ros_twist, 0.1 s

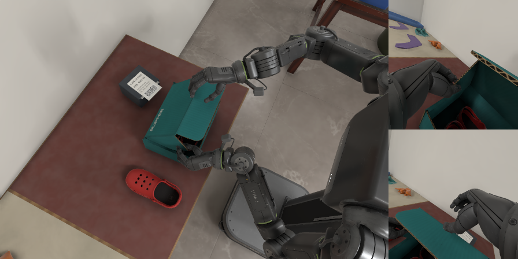R 524 -15 304, 29 54 -79, 82 27 50, 36, tips 12 15 104, 18 64 105, 4 64 105, -10 64 102, -23 66 92. L 519 108 165, 85 -31 -42, -34 -94 0, 0, tips 16 -33 104, 19 -46 106, 3 -44 105, -11 -42 101, -23 -45 91. Base. Camera 405 340 966, 12 -36 -93, -89 -45 6

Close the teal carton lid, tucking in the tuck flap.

right_twist: {linear: {x: 0.007, y: 0.002, z: -0.113}, angular: {x: 0.00, y: 0.00, z: 0.00}}
right_gripper: {position: 0.036}
right_thumb: {thumb_x: 0.000, thumb_y: 0.000, thumb_z: 0.000}
right_index: {index_x: 0.000, index_y: 0.000, index_z: 0.000}
right_middle: {middle_x: 0.000, middle_y: 0.000, middle_z: 0.000}
right_ring: {ring_x: 0.000, ring_y: 0.000, ring_z: 0.000}
right_little: {little_x: 0.000, little_y: 0.000, little_z: 0.000}
left_twist: {linear: {x: 0.000, y: 0.000, z: 0.000}, angular: {x: 0.00, y: 0.00, z: 0.00}}
left_gripper: {position: 0.000}
left_thumb: {thumb_x: 0.000, thumb_y: 0.000, thumb_z: 0.000}
left_index: {index_x: 0.000, index_y: 0.000, index_z: 0.000}
left_middle: {middle_x: 0.000, middle_y: 0.000, middle_z: 0.000}
left_ring: {ring_x: 0.000, ring_y: 0.000, ring_z: 0.000}
left_little: {little_x: 0.000, little_y: 0.000, little_z: 0.000}
cmd_vel: {linear: {x: 0.000, y: 0.000}, angular: {z: 0.00}}
